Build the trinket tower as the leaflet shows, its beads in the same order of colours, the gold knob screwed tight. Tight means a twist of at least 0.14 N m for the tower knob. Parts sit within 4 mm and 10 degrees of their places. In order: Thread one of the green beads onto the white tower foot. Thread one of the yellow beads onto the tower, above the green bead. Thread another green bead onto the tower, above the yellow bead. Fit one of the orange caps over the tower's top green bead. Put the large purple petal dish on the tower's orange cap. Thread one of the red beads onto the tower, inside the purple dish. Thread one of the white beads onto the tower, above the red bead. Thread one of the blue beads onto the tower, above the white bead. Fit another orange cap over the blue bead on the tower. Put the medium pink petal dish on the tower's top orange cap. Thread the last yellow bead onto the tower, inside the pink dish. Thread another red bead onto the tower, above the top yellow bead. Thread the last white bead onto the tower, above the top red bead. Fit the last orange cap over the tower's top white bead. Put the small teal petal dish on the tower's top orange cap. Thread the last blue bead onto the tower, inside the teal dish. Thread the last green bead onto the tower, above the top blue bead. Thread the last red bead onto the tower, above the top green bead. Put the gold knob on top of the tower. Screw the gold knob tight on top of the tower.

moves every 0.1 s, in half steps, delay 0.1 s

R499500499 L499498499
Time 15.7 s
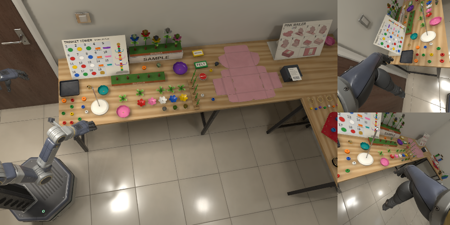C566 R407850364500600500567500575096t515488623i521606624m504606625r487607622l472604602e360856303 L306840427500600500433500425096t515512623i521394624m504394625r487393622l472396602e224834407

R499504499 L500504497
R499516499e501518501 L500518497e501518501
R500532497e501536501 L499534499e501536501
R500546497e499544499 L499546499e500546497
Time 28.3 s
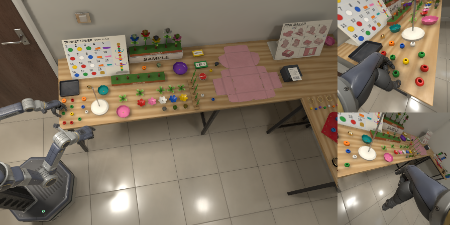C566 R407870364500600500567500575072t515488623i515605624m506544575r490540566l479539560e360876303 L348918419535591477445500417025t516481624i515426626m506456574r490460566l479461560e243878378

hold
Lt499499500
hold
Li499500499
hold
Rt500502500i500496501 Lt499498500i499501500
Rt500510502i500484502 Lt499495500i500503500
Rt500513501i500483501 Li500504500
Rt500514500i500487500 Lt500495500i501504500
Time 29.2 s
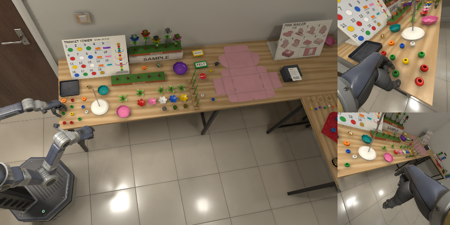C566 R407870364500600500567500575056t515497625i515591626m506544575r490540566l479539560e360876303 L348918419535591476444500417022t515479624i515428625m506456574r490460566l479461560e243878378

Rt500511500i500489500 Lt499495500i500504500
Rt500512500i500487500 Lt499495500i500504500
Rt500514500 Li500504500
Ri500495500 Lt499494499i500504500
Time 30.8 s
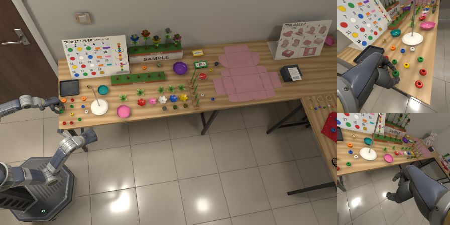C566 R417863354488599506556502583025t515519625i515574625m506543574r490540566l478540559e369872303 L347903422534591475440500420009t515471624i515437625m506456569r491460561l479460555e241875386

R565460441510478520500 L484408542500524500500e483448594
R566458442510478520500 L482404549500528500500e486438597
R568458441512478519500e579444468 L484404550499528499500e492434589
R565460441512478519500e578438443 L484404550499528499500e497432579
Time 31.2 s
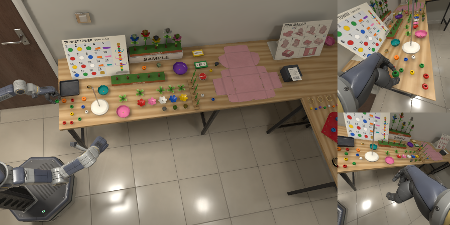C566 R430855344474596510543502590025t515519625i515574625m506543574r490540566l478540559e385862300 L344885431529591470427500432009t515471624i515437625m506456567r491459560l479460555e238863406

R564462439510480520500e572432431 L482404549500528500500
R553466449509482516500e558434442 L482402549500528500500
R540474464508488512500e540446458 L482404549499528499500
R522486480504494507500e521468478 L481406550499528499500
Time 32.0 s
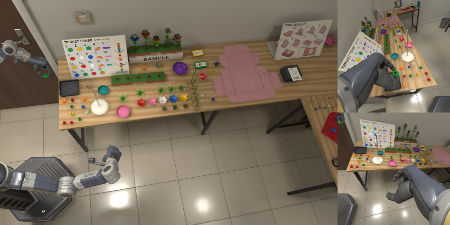C566 R442847332459591512529500596025t515519625i515574625m506543574r490540566l478540559e399847287 L336844453513591460405500468009t515471624i515437625m506456567r491459560l479460555e246832429

L487436531500518500500
L492462518500512500500
hold
Lt502495499m500500501r499499500
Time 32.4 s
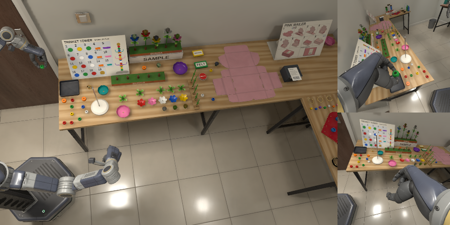C566 R442847332459591512529500596025t515519625i515574625m506543574r490540566l478540559e399847287 L335834458510591459403500478009t515471624i515437625m506456567r491459560l479460555e250824432

hold
hold
hold
R497498497
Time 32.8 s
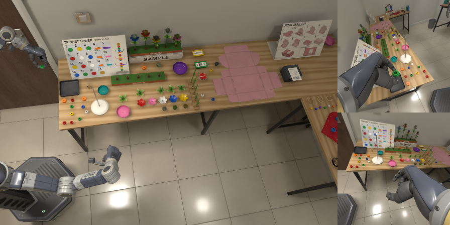C566 R442847332459591512529500596025t515519625i515574625m506543574r490540566l478540559e399847287 L335835458510591459403500477009t517471624i515437625m506456568r490459560l479460555e250824432

hold
R496496498
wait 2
R499500499
Lt500496499 B500499501
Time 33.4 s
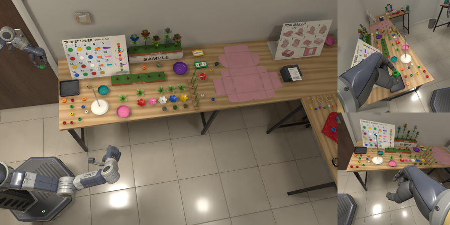C566 R442847332459591512529500596025t515519625i515574625m506543574r490540566l478540559e399847287 L335835458510591459403500477009t517471624i515437625m506456568r490459560l479460555e250824432

B501495503
B503491506
B504486509
B505482512
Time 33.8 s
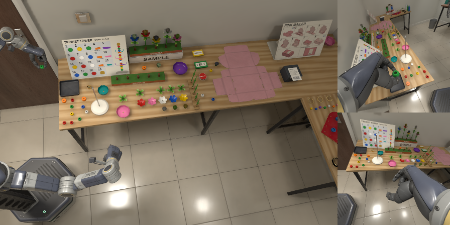C566 R445847333459591511528500596025t515519625i515574625m506543574r490540566l478540559e402847287 L335835457510591459403500476009t516471624i515437625m506456568r490459560l479460555e251824430

B506478515
L499498496 B507474517
B509470520
B510467522
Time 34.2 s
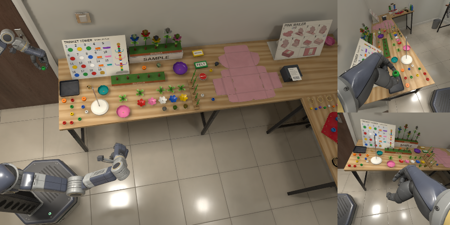C566 R454847337459591509523500597025t515519625i515574625m506543574r490540566l478540559e414847288 L338835454513591460404500471009t516471624i515437625m506456568r490459560l479460555e255824423

B511463525
B512459527
B513455530
B514452532
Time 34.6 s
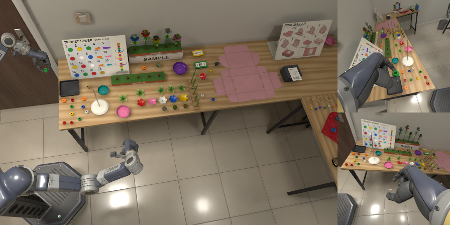C566 R468847343458591506515500599025t515519625i515574625m506543574r490540566l478540559e432847292 L342835451516591461407500463009t516471624i515437625m506456568r490459560l479460555e263824413

B515449534
B517447536
B518444538
B518441540
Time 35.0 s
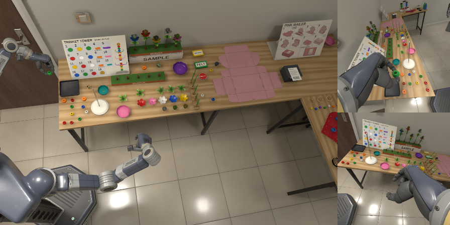C566 R485847353458591501504500600025t515519625i515574625m506543574r490540566l478540559e455847298 L349835447520591463412500453009t516471624i515437625m506456568r490459560l479460555e274824400

B519439542
Lt499496499 B520437543
B520435544
B521433545
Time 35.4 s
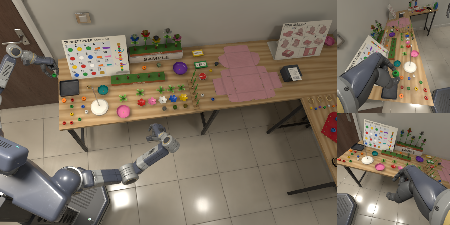C566 R504847368458591496491500600025t515519625i515574625m506543574r490540566l478540559e481847310 L357835443525591466419500442009t515471624i515437625m506456568r490459560l479460555e289824387

B522431546
B522430547
B522430548
B522429548
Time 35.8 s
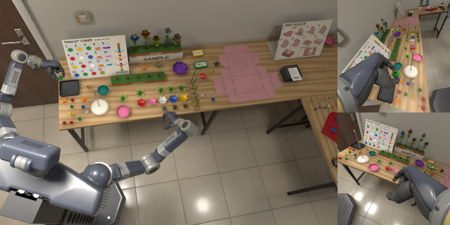C566 R525847389459591489475500597025t515519625i515574625m506543574r490540566l478540559e509847326 L368835440530591470429500430009t515471624i515437625m506456568r490459560l479460555e307824375

B522428548
B523428548
B523429549
B523429548
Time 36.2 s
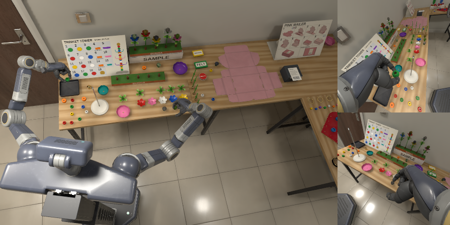C566 R540847409461591484462500593025t515519625i515574625m506543574r490540566l478540559e534847346 L377835438533591474439500421009t515471624i515437625m506456568r490459560l479460555e327824365

B522429548
B522430547
B522431547
B521432546
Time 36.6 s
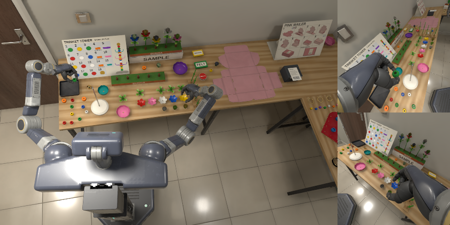C566 R552847433464591478449500586025t515519625i515574625m506543574r490540566l478540559e556847370 L387835438537591480451500413009t515471624i515437625m506456568r490459560l479460555e349824359

B521434545
B520436543
B519438542
B518440541
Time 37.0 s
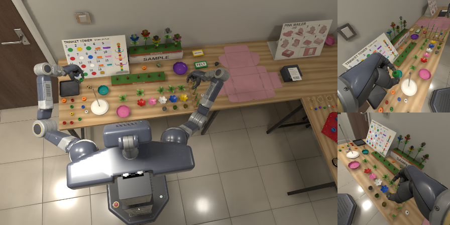C566 R561847456467591474438500579025t515519625i515574625m506543574r490540566l478540559e573847394 L396835440539591484463500407009t515471624i515437625m506456568r490459560l479460555e369824356

B518442539
B517445537
B516448535
B515451533
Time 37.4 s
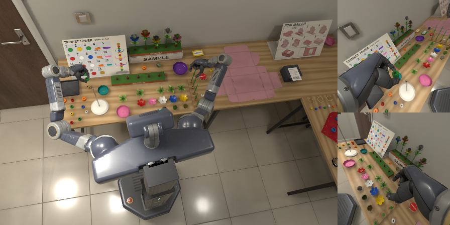C566 R566847479470591470429500570025t515519625i515574625m506543574r490540566l478540559e584847417 L405835442541591490475500403009t515471624i515437625m506456568r490459560l479460555e386824355

B514454531
B512457529
B511461526
B510465523
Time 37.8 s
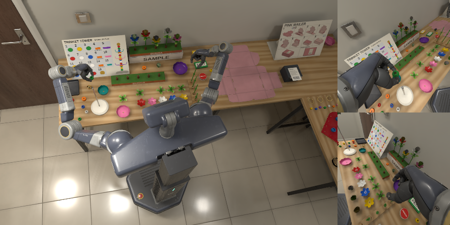C566 R568847493473591467424500565025t515519625i515574625m506543574r490540566l478540559e592847435 L410835444541591493482500402009t515471624i515437625m506456568r490459560l479460555e400824356

B509468521
B508472519
Lt501496499 B507476516
B506481513
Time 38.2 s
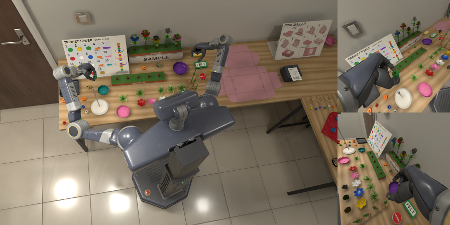C566 R568847504475591466420500560025t515519625i515574625m506543574r490540566l478540559e596847447 L413835446542591495488500401009t515471624i515437625m506456568r490459560l479460555e409824357

B504485510
B503489508
B502493505
hold
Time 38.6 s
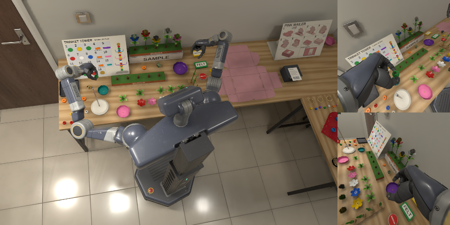C566 R568847508476591465419500558025t515519625i515574625m506543574r490540566l478540559e597847453 L415835446542591496491500400009t516471624i515437625m506456568r490459560l479460555e412824358

hold
hold
R520514504500510500500e520504490 L480500481
R543532512500520500500e542510475 L462502467500498500500
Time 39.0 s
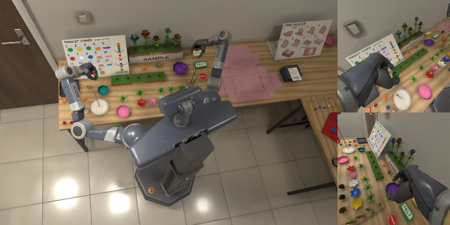C566 R569848509475591466420500560025t515519625i515574625m506543574r490540566l478540559e599847452 L413835445542591496490500400009t516471624i515437625m506456568r490459560l479460555e412824357

R563546518500528500500e547516465 L451516455500496500500
R571554522501532501500e534520466 L447532451
R571562522501536501500 L455538460500498500500
R568564521501536499500 L470534473500498500500
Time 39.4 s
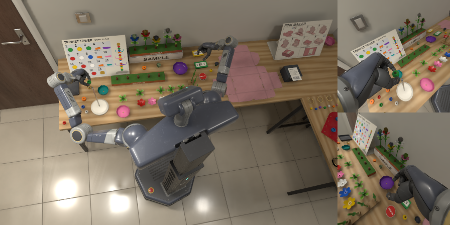C566 R583860514467590473437500577025t515519625i515574625m506543574r490540566l478540559e606852444 L402841436542591497493500400009t516471624i515437625m506456568r490459560l479460555e412827351

R568566521501536499500 L486520488
R567570520500536500500 L496506496
R563572518500536500500
R559574517501536499500
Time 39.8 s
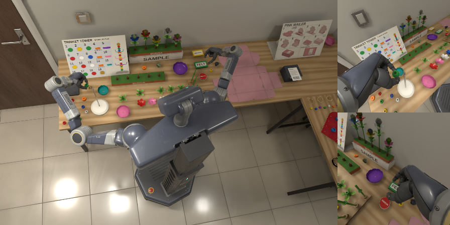C566 R597875519461590482460500591025t515519625i515574625m506543574r490540566l478540559e607858438 L400843435542591497493500400009t516471624i515437625m506456568r490459560l479460555e412828350

R555576515501536499500
R550578514501534499500
R548572513501532499500
R543566512500528500500
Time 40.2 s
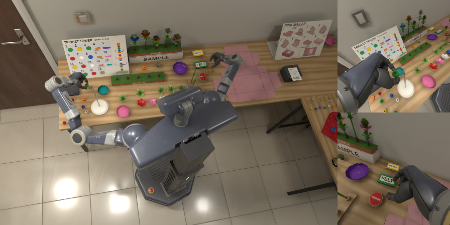C566 R609892523458591493484500599025t515519625i515574625m506543574r490540566l478540559e606862433 L400843435542591497493500400009t516471624i515437625m506456568r490459560l479460555e412828350

R535556509500524500500
R528544507501522499500
R524534505501518499500
R518526505501512499500
